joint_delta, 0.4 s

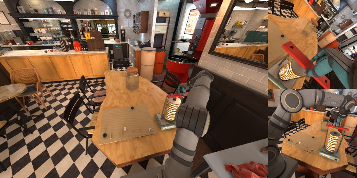R joints 29 27 -22 67 40 66 -56, 489 -304 375, -1 0 -100, 100 -1 -1, 13, tips 13 22 104, 13 57 105, 6 38 53. Torso joints 557. Base. Camera 26 140 788, 81 -17 -56, -20 -98 0

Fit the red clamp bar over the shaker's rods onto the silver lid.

R499577511400508503538487t501513497i502487496m500500501 B500500500
